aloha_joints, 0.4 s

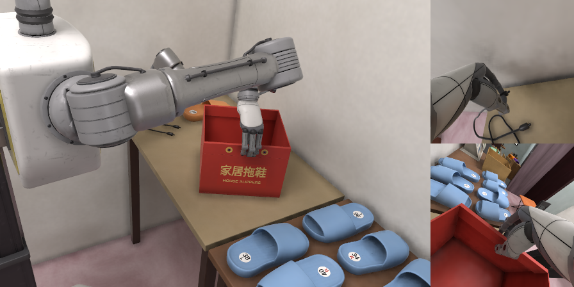R joints 95 22 -108 63 -72 100 -9, 598 -77 966, 0 0 -100, -48 -88 0, 20, tips 16 33 134, 25 69 135, 6 69 135, -11 69 131. L joints 28 12 18 79 -35 -109 86, 558 541 861, 0 1 -100, 36 -93 0, 0, tips 18 -40 121, 19 -62 123, 7 -47 71, -11 -44 62. Torso joints 782. Base. Camera -97 -794 1619, 51 66 -55, 82 -56 9
[0.484, 0.213, 0.321, 1.375, -0.613, -1.903, 1.495, 0.00, 0.018, -0.040, 0.121, 0.019, -0.062, 0.123, 0.007, -0.047, 0.071, -0.011, -0.044, 0.062, 1.660, 0.391, -1.886, 1.100, -1.264, 1.737, -0.151, 0.20, 0.016, 0.033, 0.134, 0.025, 0.069, 0.135, 0.006, 0.069, 0.135, -0.011, 0.069, 0.131, 0.782, 0.000, 0.000, 0.000]

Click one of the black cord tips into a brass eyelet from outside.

[0.563, 0.219, 0.362, 1.488, -0.692, -2.020, 1.311, 0.00, 0.020, -0.061, 0.112, 0.023, -0.041, 0.111, 0.007, -0.048, 0.068, -0.011, -0.046, 0.060, 1.658, 0.392, -1.886, 1.102, -1.266, 1.732, -0.150, 0.06, 0.017, 0.039, 0.134, 0.025, 0.060, 0.136, 0.006, 0.061, 0.135, -0.011, 0.061, 0.131, 0.782, 0.000, 0.000, 0.000]
